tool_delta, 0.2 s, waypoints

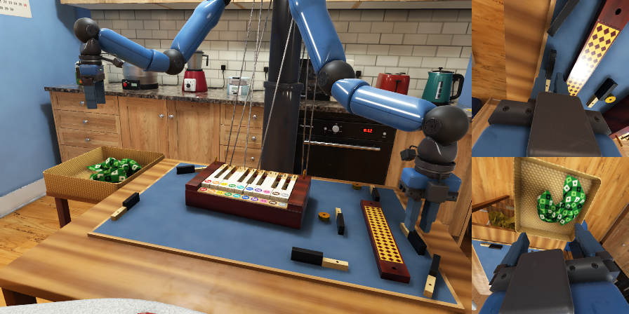R -465 174 1002, 0 100 0, -15 0 99, 94. L 409 343 561, 0 100 0, -99 0 16, 21. Base. Camera 401, 1 33 94, 100 -3 0

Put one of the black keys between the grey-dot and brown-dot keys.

R500500500 L500500506 B500500500
